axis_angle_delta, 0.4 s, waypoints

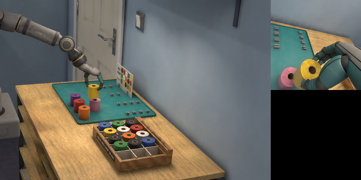R 521 99 127, 14 15 -98, 72 -69 0, 42, tips 12 11 104, 18 65 105, 3 64 105. Base. Camera -61 -1634 803, 38 85 -35, 92 -39 7

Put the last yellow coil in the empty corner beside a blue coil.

position: 2.7 -16.6 0.8; rotation: -0.04 -0.05 -1.00 5.1; gripper: 2.7; thumb: 0.1 1.7 -0.3; index: -0.1 -1.1 -0.2; middle: 0.0 -0.6 -0.2
base: 0.0 0.0 0.0
